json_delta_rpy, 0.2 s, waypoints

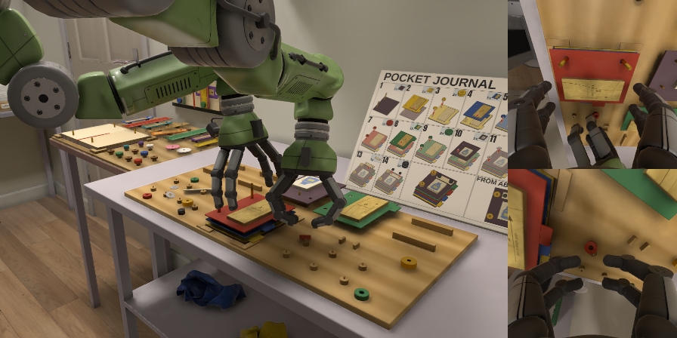R 417 -118 848, -30 -17 -94, 49 -87 0, 28, tips 18 -22 131, 18 22 131, -18 21 130, -18 -22 130. L 415 9 880, 1 -19 -98, 100 4 0, 121, tips 18 69 147, 18 -68 146, -18 -68 147, -18 68 146. Base. Camera -100 -529 1183, 66 68 -33, 71 -70 -2

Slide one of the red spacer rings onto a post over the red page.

{"right": {"position": {"x": -0.2, "y": 0.0, "z": 0.4}, "rotation": {"roll": 0.0, "pitch": 0.0, "yaw": -0.1}, "grip": 0.23, "thumb": {"thumb_x": 0.0, "thumb_y": -0.7, "thumb_z": -0.1}, "index": {"index_x": 0.0, "index_y": 0.1, "index_z": -0.1}, "middle": {"middle_x": 0.0, "middle_y": -0.2, "middle_z": -0.2}, "ring": {"ring_x": 0.0, "ring_y": -0.2, "ring_z": 0.0}}, "left": {"position": {"x": -7.1, "y": 32.9, "z": 13.4}, "rotation": {"roll": -0.4, "pitch": -0.1, "yaw": 6.5}, "thumb": {"thumb_x": 0.0, "thumb_y": 0.2, "thumb_z": 0.0}, "index": {"index_x": 0.0, "index_y": 0.4, "index_z": 0.1}, "middle": {"middle_x": 0.0, "middle_y": -0.6, "middle_z": 0.4}, "ring": {"ring_x": 0.0, "ring_y": 0.4, "ring_z": -0.3}}}
